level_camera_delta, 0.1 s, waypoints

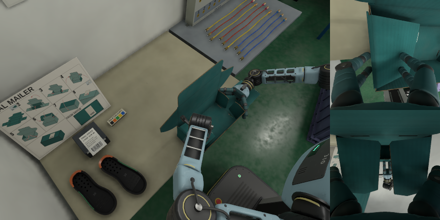R 303 844 481, -72 14 -68, 69 0 -73, 112, tips 18 -94 113, 19 95 113, -19 94 113, -19 -96 112. L 132 823 302, 8 99 14, 73 -15 67, 59, tips 19 38 131, 19 -38 131, -19 -38 131, -19 40 131. Base. Camera 1722, -1 88 48, 100 1 0

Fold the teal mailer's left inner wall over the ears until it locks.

R498512496498498501499t500501501i500500500m500501499r500500499 L501507502487500512499t500499500i500500500m500500500r500500500 B500500500
